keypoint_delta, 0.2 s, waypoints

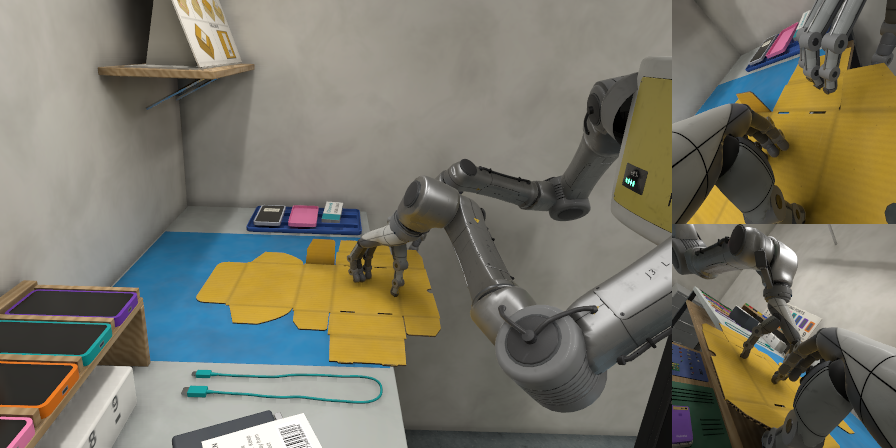R 173 428 1019, -38 79 -49, -48 -62 -62, 68, tips 12 8 134, 25 92 135, 6 93 135, -11 93 131. L 107 448 892, -1 100 0, 69 1 -73, 67, tips 12 -9 134, 25 -92 135, 6 -93 135, -11 -93 131. Base. Camera 1316, 1 34 94, 100 -3 0

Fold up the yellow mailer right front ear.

R499481489497497496502503502t500502500i501500500m500500500r500500500 L499504500506500496500501502t500500500i500500501m501498501r500500500 B500500500
